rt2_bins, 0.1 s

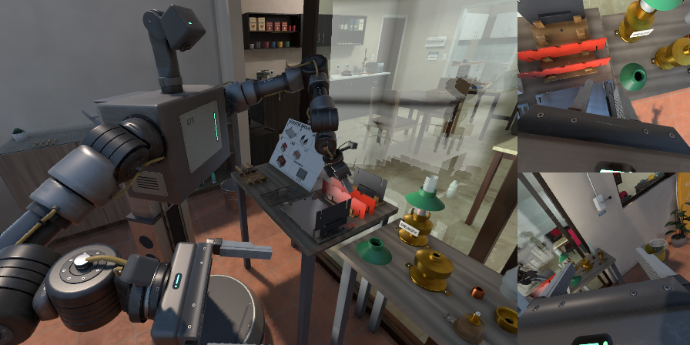R 444 -432 358, 93 32 -17, 28 -94 -21, 110. L 580 213 169, 44 17 -88, 36 -93 0, 40. Base. Camera 505 -621 634, -28 85 -45, 96 29 -4

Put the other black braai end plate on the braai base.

0 128 128 128 128 128 128 0 132 137 128 128 128 115 163 128 128 128
